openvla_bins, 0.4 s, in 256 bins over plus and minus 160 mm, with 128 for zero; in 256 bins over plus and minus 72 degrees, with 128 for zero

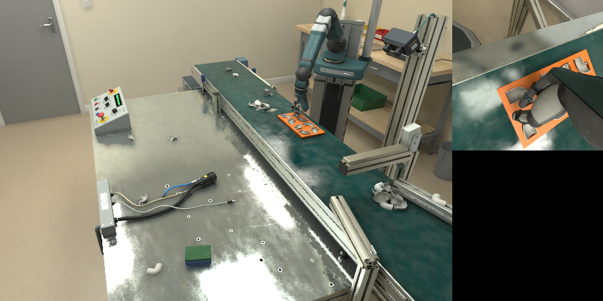R 383 -213 1915, -43 46 78, 57 81 -16, 3, tips 18 24 125, 20 44 119, 5 40 64. Base. Camera 1774, 0 -85 -53

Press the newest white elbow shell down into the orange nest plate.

120 124 99 120 124 132 8 128 128 128 128 128 128 128 128 128 128 128 128
